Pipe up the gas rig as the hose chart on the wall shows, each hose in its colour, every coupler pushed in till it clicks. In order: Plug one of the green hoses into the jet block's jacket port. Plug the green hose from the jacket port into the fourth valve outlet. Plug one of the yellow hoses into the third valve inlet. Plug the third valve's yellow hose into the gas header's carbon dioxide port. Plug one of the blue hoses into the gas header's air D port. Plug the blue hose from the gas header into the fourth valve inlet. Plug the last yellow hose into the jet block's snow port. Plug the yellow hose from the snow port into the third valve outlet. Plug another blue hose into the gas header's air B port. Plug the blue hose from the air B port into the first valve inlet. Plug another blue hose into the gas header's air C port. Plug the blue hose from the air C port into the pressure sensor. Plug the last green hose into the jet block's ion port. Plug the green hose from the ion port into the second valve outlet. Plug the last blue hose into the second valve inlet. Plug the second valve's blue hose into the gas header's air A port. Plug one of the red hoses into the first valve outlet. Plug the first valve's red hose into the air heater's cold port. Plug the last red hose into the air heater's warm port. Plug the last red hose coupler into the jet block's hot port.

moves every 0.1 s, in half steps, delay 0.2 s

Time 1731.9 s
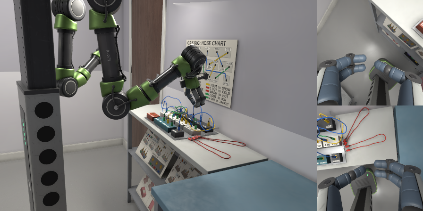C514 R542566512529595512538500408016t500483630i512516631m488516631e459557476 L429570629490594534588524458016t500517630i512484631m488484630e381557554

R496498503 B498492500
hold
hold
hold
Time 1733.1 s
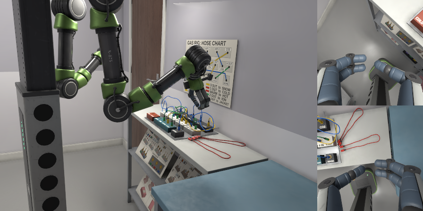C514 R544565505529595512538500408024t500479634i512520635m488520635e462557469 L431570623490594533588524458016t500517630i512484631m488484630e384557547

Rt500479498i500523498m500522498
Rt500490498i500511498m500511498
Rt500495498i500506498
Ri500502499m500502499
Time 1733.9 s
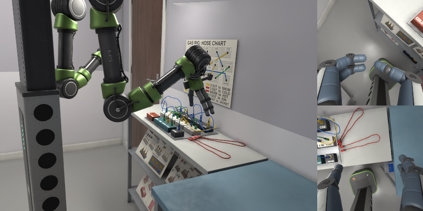C514 R544566506529595512537500407126t500427646i512571647m488570647e462557469 L431570623490594533588524458016t500517630i512484631m488484630e384557547

R544578536501542512500t500511500i500489500m500490500
R541576534503542513500t500511500i500489500m500489500
R538572531503542513500t500512500i500488500m500488500
R535570529503544513500t500511500i500489500m500489500
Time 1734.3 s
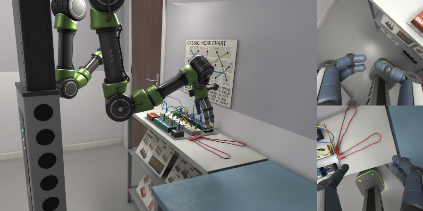C514 R551577512524597506519502402096t500442646i512556647m488556647e464557471 L431570623490594533588524458016t500517630i512484631m488484630e384557547

R532566525503544513500t500511500i500489500m500489500
R527564523503544513500t500512500i500488500m500488500
R524560519503542513500t500512500i500488500m500488500
R520556517501542512500t500512500i500488500m500488500
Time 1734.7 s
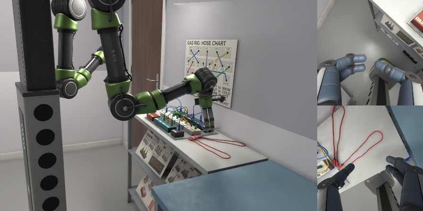C514 R557589517518598502494503400070t500456646i512543647m488543647e467557472 L431570623490594533588524458016t500517630i512484631m488484630e384557547

R518554514501542512500t500512500i500488500m500488500
R514550512501542512500t500513500i500488500m500487500
R510546507503542513500t500505499i500496499m500496499
R506542505503542513500t500517494i500486496m500486496
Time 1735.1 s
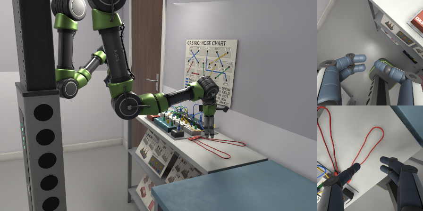C514 R561599520510599499470502405042t500470646i512529647m488529647e469556474 L431570623490594533588524458016t500517630i512484631m488484630e384557547

R504532502502534510500t500503499i500497499m500497499
Rt500515495i500488497m500488497
Rt500496503i500501502m500502502
Rt500507498i500494499m500494499
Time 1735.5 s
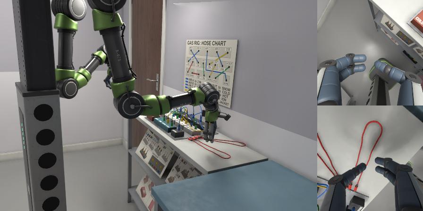C514 R562607521502600499449500414016t500484643i512518645m488517645e471556475 L431570623490594533588524458016t500517630i512484631m488484630e384557547

R498500499500502500500t500492503i500504502m500505502
hold
hold
Rt500497501
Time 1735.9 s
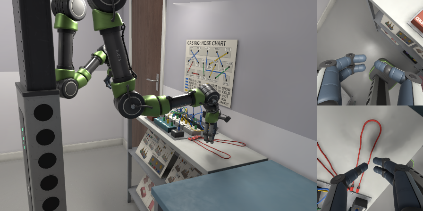C514 R562608521501600499445500416013t500485644i512516645m488516646e472556475 L431570623490594533588524458016t500517630i512484631m488484630e384557547

hold
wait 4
R498512499
R498526499
R498538499
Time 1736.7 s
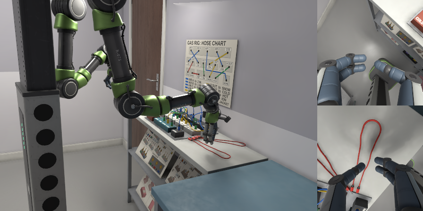C514 R562608521501600499445500417022t500480645i512518646m488519646e472556475 L431570623490594533588524458016t500517630i512484631m488484630e384557547

R500542500
R498542499
R500540500
R498528499
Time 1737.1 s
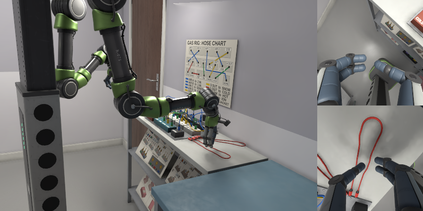C514 R562613521501600499445499416022t500480645i512518646m488519646e472556475 L431570623490594533588524458016t500517630i512484631m488484630e384557547

hold
hold
hold
Rt500504500i500496500m500496500
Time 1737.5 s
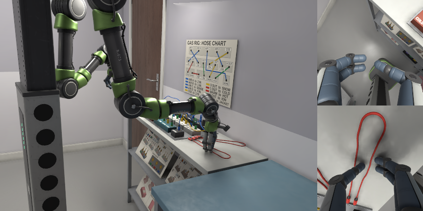C514 R563618521501600499445500416022t500480645i512518646m488519646e472555475 L431570623490594533588524458016t500517630i512484631m488484630e384557547

hold
Rt500504500i500495500m500495500
Rt500504500i500495500m500495500
Rt500504500i500495500m500495500
Rt500504500i500495500m500495500
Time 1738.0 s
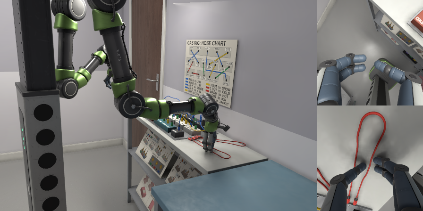C514 R562618521501600499445500417015t500483645i512515646m488516646e472556475 L431570623490594533588524458016t500517630i512484631m488484630e384557547

Rt500504500i500495500m500495500
Rt500504500i500495500m500495500
Rt500504500i500495500m500495500
Rt500504500i500495500m500495500
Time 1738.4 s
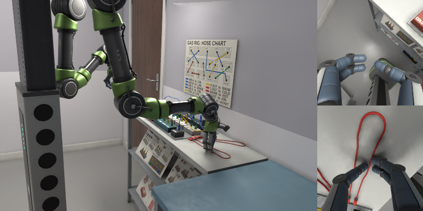C514 R562618521501600499445500417004t500488645i512509647m488510646e472556475 L431570623490594533588524458016t500517630i512484631m488484630e384557547

Rt500504500i500495500m500495500
Rt500504500i500495500m500495500
Rt500505500i500495500m500495500
Rt500505500
